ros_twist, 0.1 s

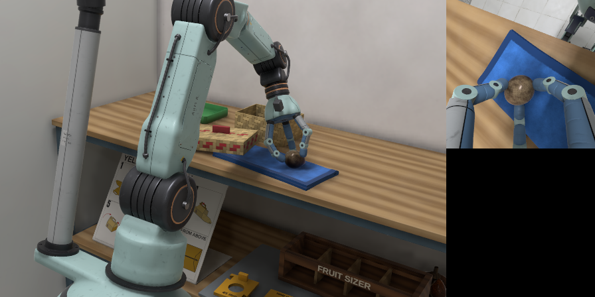R 383 -85 41, -21 -46 -86, 1 88 -47, 42, tips 0 -29 146, 25 14 145, -26 13 146. Base. Camera -813 -689 536, 78 53 -34, 57 -82 4

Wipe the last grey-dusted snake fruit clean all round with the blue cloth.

twist: {linear: {x: -0.011, y: -0.029, z: -0.009}, angular: {x: -0.67, y: -0.19, z: 0.12}}
gripper: {position: 0.027}
thumb: {thumb_x: 0.000, thumb_y: 0.000, thumb_z: 0.000}
index: {index_x: 0.000, index_y: 0.000, index_z: 0.000}
middle: {middle_x: 0.000, middle_y: 0.000, middle_z: 0.000}
cmd_vel: {linear: {x: 0.000, y: 0.000}, angular: {z: 0.00}}
